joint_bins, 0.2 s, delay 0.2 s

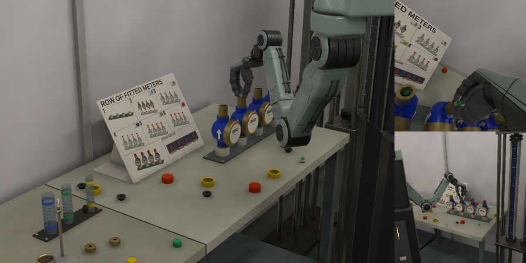R joints 84 29 114 10 -103 -14, 190 -588 216, -2 -8 -100, 42 -91 6, 13, tips 20 38 148, 31 69 150, 8 71 150, -14 52 67. Torso joints 650. Base. Camera 752 1593 941, -17 -92 -37, -98 18 0

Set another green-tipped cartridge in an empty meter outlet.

128 129 128 128 127 128 56 128 124 128 128 134 128 128 131 128 128 127 132 128 128 128 128
